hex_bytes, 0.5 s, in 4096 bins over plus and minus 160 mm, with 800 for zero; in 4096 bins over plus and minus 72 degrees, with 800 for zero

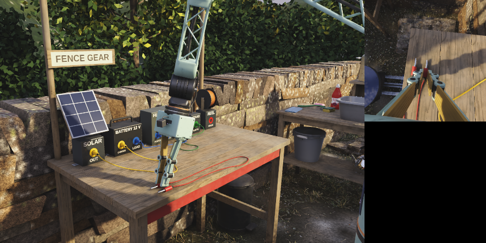R -66 487 1064, -20 96 -19, -69 0 72, 14. Base. Camera 514, 0 25 97, 100 -1 0

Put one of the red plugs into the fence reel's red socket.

78793754A7EA7FB849FFF800800800
